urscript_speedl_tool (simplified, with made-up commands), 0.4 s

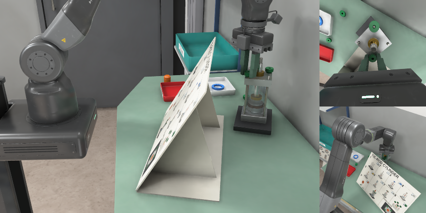R 253 353 951, 0 100 0, 58 0 -82, 23. Base. Camera 531, -1 44 90, 100 2 0

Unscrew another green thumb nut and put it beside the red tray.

speedl(in_tool([0.000, 0.000, 0.000, 0.00, 0.00, -2.22]), a=5)
rq_move(255)
set_base([0.000, 0.000, 0.000])
